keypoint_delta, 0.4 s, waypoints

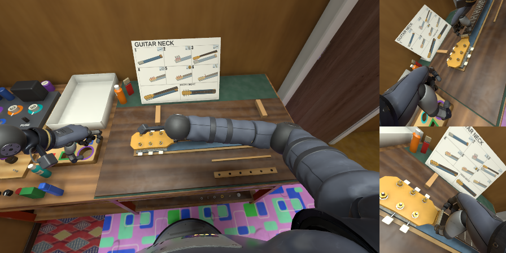R -58 560 366, -1 100 0, -8 0 100, 24, tips 15 19 124, 15 73 126, 7 44 63, -10 42 56, -22 42 51. L -340 499 263, -1 100 0, -51 -1 -86, 37, tips 15 -11 113, 15 -82 113, 7 -44 74, -10 -40 66, -22 -39 60. Base. Head -9 54. Camera 1492, 0 81 59, 100 0 0

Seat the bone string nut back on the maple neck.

R501502499497500516499500488t501510499i501489498m500500499r500500500l500500499 L500500500502499503499499495t499500500i499500500m500500499r500500499l500500500 B500500500
